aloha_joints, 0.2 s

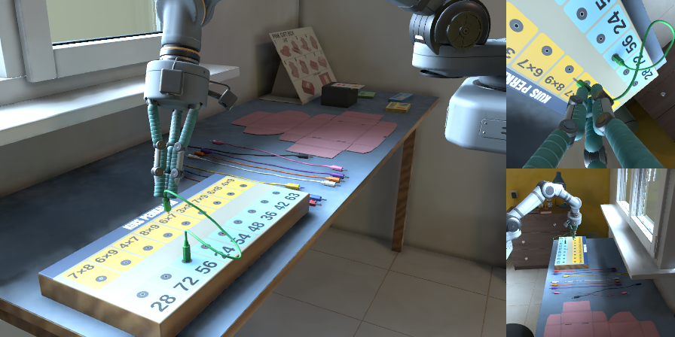R joints -39 3 51 77 14 55 -88, 521 470 126, -9 36 -93, -100 -2 9, 7. Torso joints 727. Camera 58 1029 430, 45 -82 -35, -88 -48 0
[-0.681, 0.055, 0.898, 1.338, 0.243, 0.958, -1.529, 0.06, 0.727]

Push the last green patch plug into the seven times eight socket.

[-0.619, 0.071, 1.072, 1.211, 0.662, 1.073, -1.872, 0.00, 0.726]
